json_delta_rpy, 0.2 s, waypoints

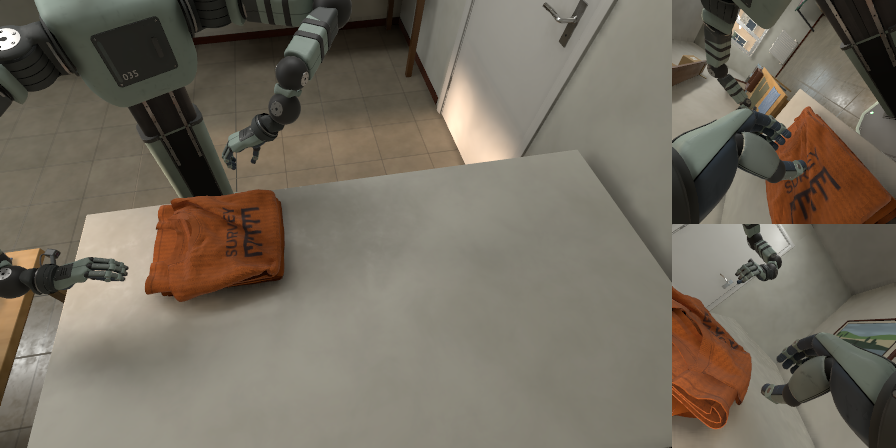R 438 -278 930, 29 65 -70, 29 64 71, 35, tips 13 16 104, 18 63 105, 3 63 105, -11 64 102. L 354 103 1012, -7 -15 -99, 39 90 -17, 35, tips 13 -15 104, 18 -63 105, 3 -63 105, -10 -63 102. Base. Camera 1021 -36 1701, -46 28 -84, 54 84 -2

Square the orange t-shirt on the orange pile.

{"right": {"position": {"x": -0.5, "y": 6.0, "z": -4.8}, "thumb": {"thumb_x": -0.1, "thumb_y": -0.3, "thumb_z": 0.0}, "index": {"index_x": 0.0, "index_y": 0.1, "index_z": 0.0}, "middle": {"middle_x": 0.0, "middle_y": -0.3, "middle_z": 0.2}, "ring": {"ring_x": 0.0, "ring_y": -0.2, "ring_z": 0.0}}, "left": {"position": {"x": -0.1, "y": 0.0, "z": -0.1}, "thumb": {"thumb_x": 0.2, "thumb_y": -0.5, "thumb_z": 0.0}, "index": {"index_x": 0.0, "index_y": 0.8, "index_z": 0.0}, "middle": {"middle_x": 0.0, "middle_y": 0.7, "middle_z": 0.0}, "ring": {"ring_x": 0.0, "ring_y": 0.3, "ring_z": 0.0}}, "base": {"forward": 0.1, "left": 0.2, "turn_left": 0.0}}
